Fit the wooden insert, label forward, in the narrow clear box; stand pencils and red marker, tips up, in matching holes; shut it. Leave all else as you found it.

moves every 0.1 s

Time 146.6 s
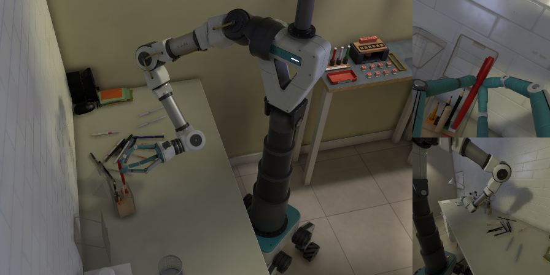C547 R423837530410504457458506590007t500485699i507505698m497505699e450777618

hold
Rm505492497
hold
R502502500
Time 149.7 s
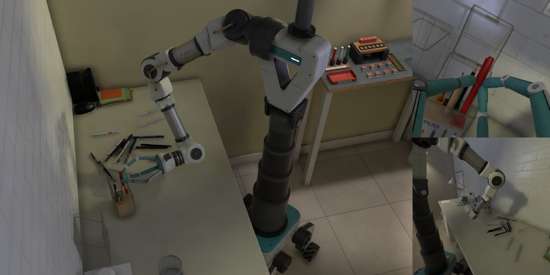C547 R423852529410500457457506590007t500485699i507505698m497505699e454786611

hold
hold
R501499501
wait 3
Rt500506499i497497499m504495498
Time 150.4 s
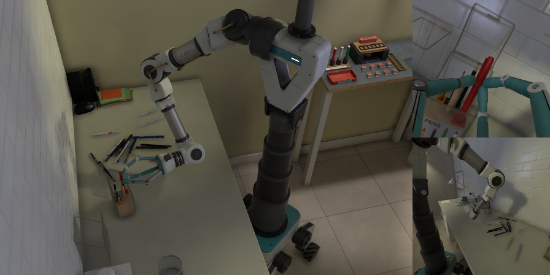C547 R423852529410500457457506590007t500485699i507505698m497505699e455787611

Rt500502499i499499499m501498499
Rt500499500i501500500m499500500
Rt500499500i501501500m499501500
Rt500498500i502501500m498501500
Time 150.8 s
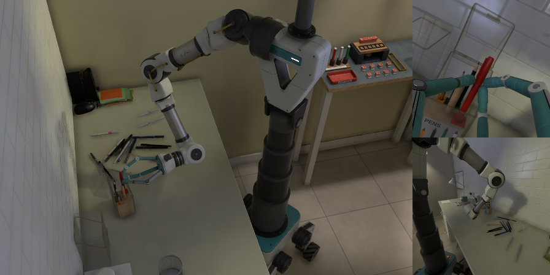C547 R423852529410501457457506590010t500483700i508506698m496506699e455787611

Rt500498500i502501500m498501500
Rt500495500i506503501m493503500
Rt500494500i508504501m488505500
Rt500496500i507503501
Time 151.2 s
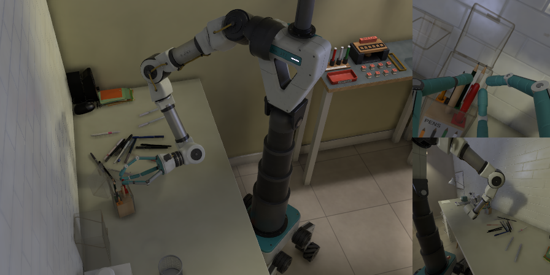C547 R423852529410500457457506590022t500478700i513509699m489509699e455787611

Rt500501500i505502501
hold
R504498501m499499500
R508496503
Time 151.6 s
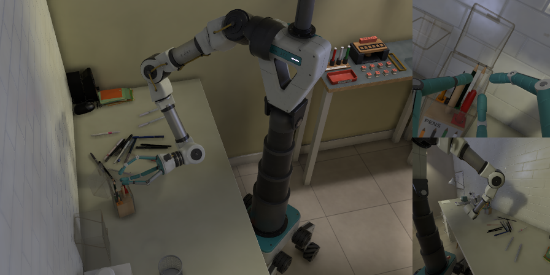C547 R423852529410500457457506590029t500479700i518511700m482511699e455787611

R514491506
R520484509
R524476511e501497517
R525471511e501496520
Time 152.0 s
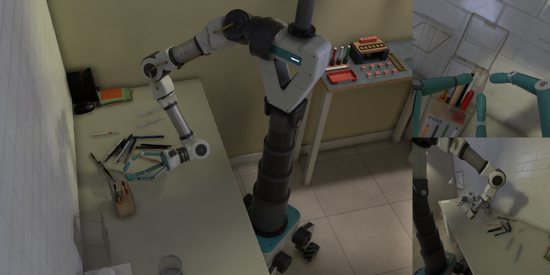C547 R429848531410501457457506590029t500479700i518511700m482510699e455786614

R520473510
R515479507
R508487503
hold
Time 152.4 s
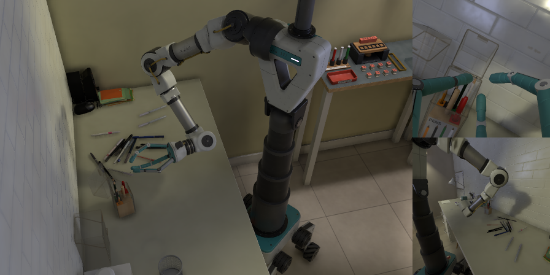C547 R434840534410501457457506590029t500479700i518511700m482510699e455784618

hold
hold
hold
R499496498498500497500t500506500i496497500m504498500
R497493496496499493500
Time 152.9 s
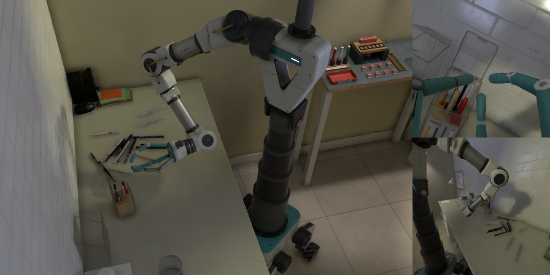C547 R434840534410502457457508590024t500482700i516509700m484509699e455784618

R493486492493497486500i495497500m504498500
R489481489491496479500t500503499i496498499m503498499
R486477485489496473500t500507498i491495497m508495498
R485475484488497470500t500500501i500501500m501499500
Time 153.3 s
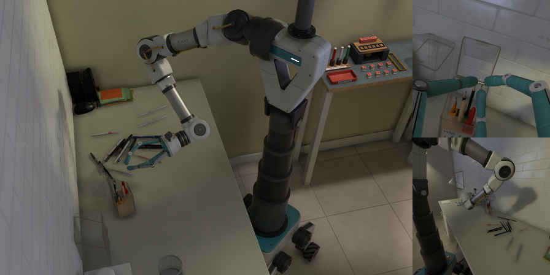C547 R430835529414519453459529586008t500489698i509505698m490506698e451775625

R485474483488500468500t500498501i502502501m499501501
R485474483488502468500
R486475483489505468500
R486476483491507469500i501500500
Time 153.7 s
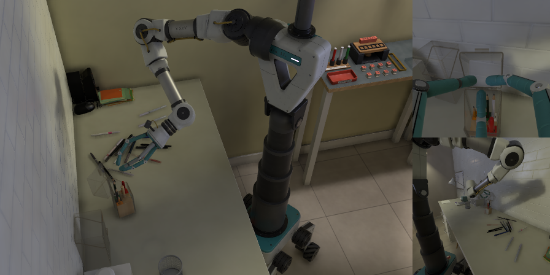C547 R424829524425544451478553582016t500486700i512508699m488507699e448761633

R486477484492509470500
R486477484493511470500
R485478485493514470500
R485479485494516471500
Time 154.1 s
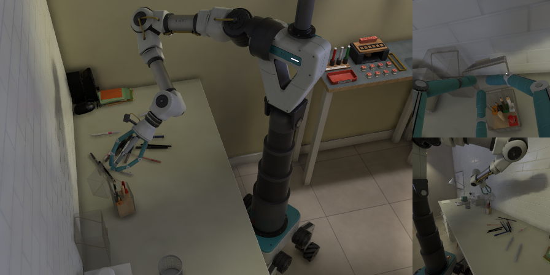C547 R419823518437564456510563577016t500485700i513507699m488507699e447753635

R486480485496519472500e491483488
R486482486498520474500
R486483487499522475500
R486486489500523476500
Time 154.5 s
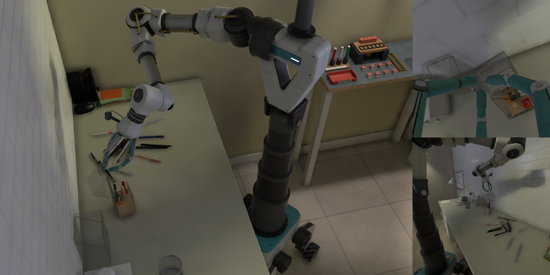C547 R414818514451580467547557567016t500485700i513507699m488507699e443748629

R486487491502525478500
R485490493503525479500
R485493496504524480500
R485496500505521481500
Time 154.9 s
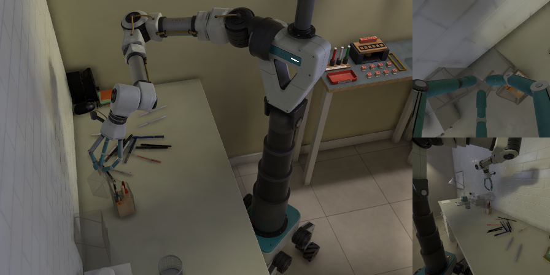C547 R409816513465592482577539550016t500485700i513507699m488507699e440747619

R489498502504516485500
R493499503503511489500
R497499502502506493500
hold
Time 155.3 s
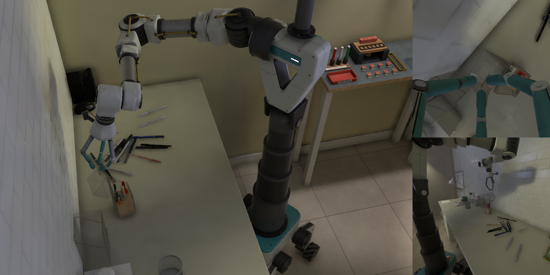C547 R407816514476596488587527541016t500485700i513507699m488507699e439746614

hold
hold
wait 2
R501502500
R501505500
